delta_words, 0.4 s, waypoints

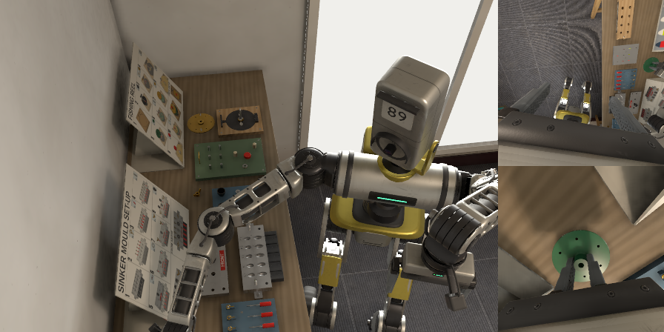R -206 1326 446, 0 100 0, 41 0 91, 23. L 299 863 426, 0 100 0, -97 0 22, 110. Base. Camera 2166, -2 76 65, 100 3 0

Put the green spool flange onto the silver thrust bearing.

R up 19 tipaway 0 close 23 L right 0 B500500500
